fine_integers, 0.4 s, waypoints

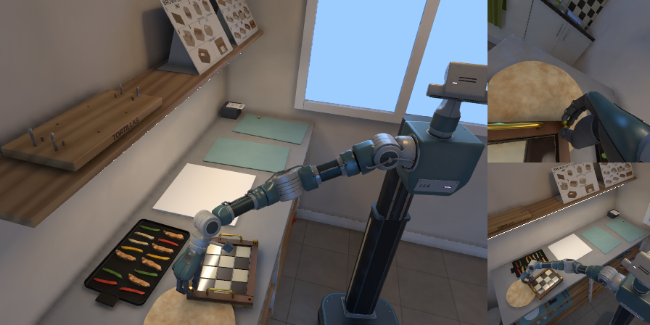R 366 -783 61, 0 1 -100, 84 -54 0, 10, tips 15 34 125, 24 59 125, 6 59 125, -10 43 56, -22 42 51. Base. Camera 1087 -605 1009, -84 -3 -53, -6 100 3
36561,-78279,6056,-27538,-14973,-95,972,1528,3442,12454,2375,5912,12519,620,5915,12526,-1003,4311,5569,-2188,4170,5058,0,0,0

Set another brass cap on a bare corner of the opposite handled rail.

36532,-78293,5666,-27542,-14978,-94,0,1626,4681,12106,2310,5316,12325,610,5254,12244,-1016,4336,5556,-2112,4084,5129,-11,10,-6
